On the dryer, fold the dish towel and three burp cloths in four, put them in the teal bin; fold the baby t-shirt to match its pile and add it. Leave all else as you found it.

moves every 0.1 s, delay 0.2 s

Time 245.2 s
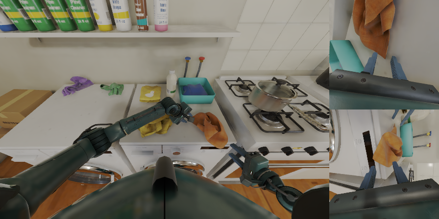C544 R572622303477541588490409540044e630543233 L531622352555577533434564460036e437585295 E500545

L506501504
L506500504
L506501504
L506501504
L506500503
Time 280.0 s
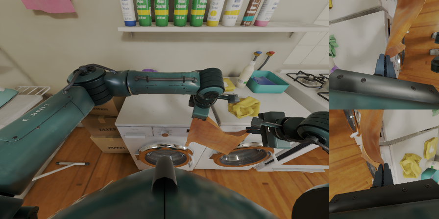C544 R583597313500584555503445584002e624567223 L532586330516591538468541414003e448540310 E500545

R486494505498499502500e505474522 L483496502499498499500
R485494506497500501500e501493523 L481496503498497499500
R482492508497500501500e490526530 L478496503498497500500
R476489510496499502500e481546538 L474494503498497500500
R472488511496499502500e476541545 L470493503497496499500
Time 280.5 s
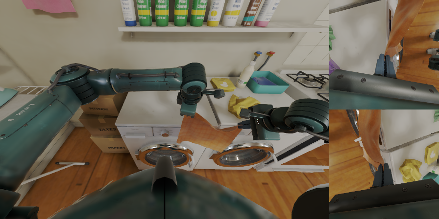C544 R575594316499586550503450586002e628555236 L521585331515592536473539412003e438540310 E500545

R468486512495499502500e474526551 L465492504497495498500
R466485513495499502500e472516553 L462492504497495499500
R465484514495499502500e474503551 L462492505496495499500
R466485513495499502500e478491546 L463492505496496499500
R468486513495499502500e482483540 L465492504497496499500
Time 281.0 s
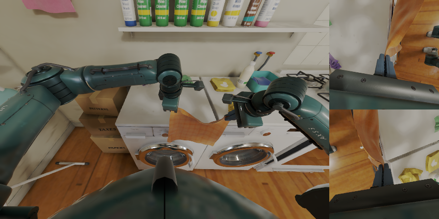C544 R559587322495590543504457590002e616572260 L505581333515593533481536409003e423539309 E500545

R469487512495499502500e483481535 L467493503497496499500
R471487511495499502500e486479530 L468493504497496499500
R473488510496499502500e486478526 L470493504497496499500
R475489510496499502500e486480523 L472494503498496499500
R477490509496499502500e485483520 L475494503498496499500
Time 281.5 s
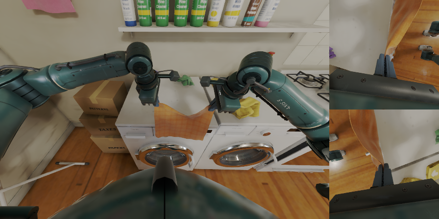C544 R542580329491594534503466594002e606564281 L486577335515595529489530405003e406539304 E500545

R479490508497499502500e485487517 L477495503498497499500
R481491507497500502500e487487514 L480495503498497500500
R484493506497500502500e490487511 L483497502
R487494505498499501500e491490509 L486497502499498500500
R493497503 L492498501
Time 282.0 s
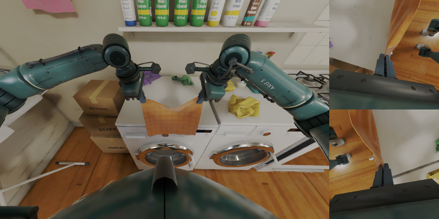C544 R531575334488595529503472596002e599555291 L474574337515595526494527404003e396538298 E500545

L497499500
hold
hold
hold
hold
